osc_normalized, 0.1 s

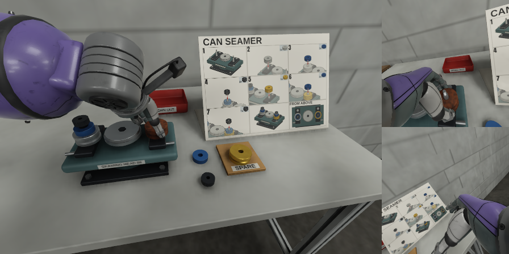R 496 -299 227, 33 76 -56, 91 -42 -4, 96, tips 15 -12 123, 21 106 124, 4 106 125, -13 107 122. L 505 204 100, 29 -19 -94, -64 -76 -5, 48, tips 14 -14 124, 24 -77 125, 6 -77 125, -10 -41 59. Base. Camera 205 25 342, 78 23 -59, 28 -96 0

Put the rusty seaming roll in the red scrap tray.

[0.000, 0.000, 0.000, 0.000, 0.000, 0.000, -1.00, 0.000, 0.000, 0.000, 0.000, 0.000, 0.000, 0.000, 0.000, 0.000, 0.000, 0.000, 0.000, -0.005, 0.002, 0.038, 0.000, 0.000, 0.000, 0.31, 0.000, 0.000, 0.000, 0.000, 0.000, 0.000, 0.000, 0.000, 0.000, 0.000, 0.000, 0.000, 0.000, 0.000, 0.000]
